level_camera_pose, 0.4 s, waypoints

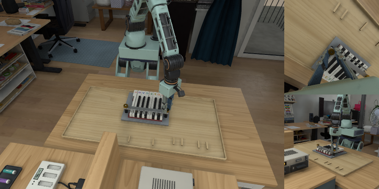R 134 691 648, 0 100 0, -71 0 -70, 25. Base. Camera 779, 0 68 74, 100 0 0
R534673412500600500429500430025 B500500500

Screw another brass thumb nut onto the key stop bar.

R534673412500600500401500513000
